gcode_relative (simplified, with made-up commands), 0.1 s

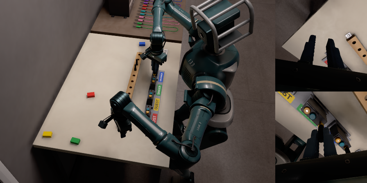R 299 -54 1012, -1 -1 -100, 86 -51 -1, 10. L 382 409 1055, 1 0 -100, 58 -82 1, 23. Base. Camera 217 989 1995, 11 -65 -75, -98 -18 1

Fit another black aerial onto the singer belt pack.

T1 G91 G1 X-0.2 Y0.6 Z-1.0 A0.0 B0.0 C0.0 S0.3
